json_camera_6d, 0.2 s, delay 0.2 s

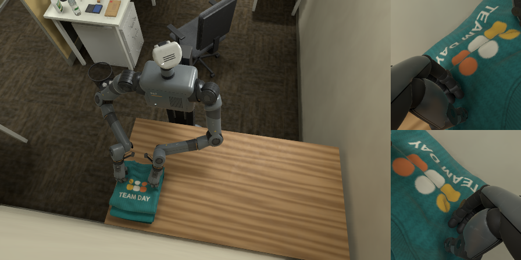R -446 297 1483, 4 41 91, -7 91 -41, 16, tips 17 29 123, 25 61 124, 6 61 124, -13 56 121. L -264 322 1473, -4 40 92, 29 -87 39, 15, tips 17 -29 123, 25 -59 124, 6 -61 124, -13 -56 121. Base. Camera 1557, 0 -41 -91
{"right": {"position": [-0.446, 0.297, 1.483], "rotation": [0.997, 0.048, -0.061, -0.069, 0.910, -0.409], "gripper": 0.016, "thumb": [0.017, 0.029, 0.123], "index": [0.025, 0.061, 0.124], "middle": [0.006, 0.061, 0.124], "ring": [-0.013, 0.056, 0.121]}, "left": {"position": [-0.264, 0.322, 1.473], "rotation": [-0.956, -0.282, 0.081, 0.291, -0.874, 0.390], "gripper": 0.015, "thumb": [0.017, -0.029, 0.123], "index": [0.025, -0.059, 0.124], "middle": [0.006, -0.061, 0.124], "ring": [-0.013, -0.056, 0.121]}, "base": [0.000, 0.000, 0.000]}

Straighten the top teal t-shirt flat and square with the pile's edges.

{"right": {"position": [-0.446, 0.296, 1.477], "rotation": [0.997, 0.050, -0.057, -0.069, 0.913, -0.401], "gripper": 0.023, "thumb": [0.017, 0.025, 0.124], "index": [0.025, 0.066, 0.125], "middle": [0.006, 0.067, 0.125], "ring": [-0.014, 0.064, 0.122]}, "left": {"position": [-0.264, 0.320, 1.468], "rotation": [-0.956, -0.282, 0.081, 0.291, -0.874, 0.390], "gripper": 0.022, "thumb": [0.017, -0.026, 0.123], "index": [0.026, -0.066, 0.125], "middle": [0.006, -0.067, 0.125], "ring": [-0.014, -0.063, 0.122]}, "base": [0.000, 0.000, 0.000]}
